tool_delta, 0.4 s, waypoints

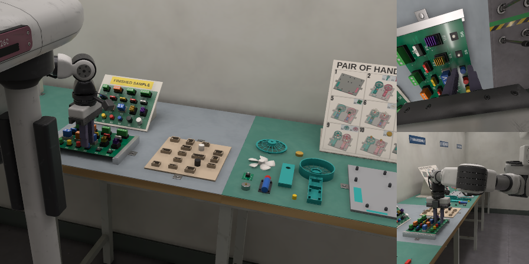R -300 579 1175, 0 100 0, -28 0 -96, 22. Camera 1427, 2 41 91, 100 -5 0

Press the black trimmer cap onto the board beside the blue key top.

R645479479500500500505
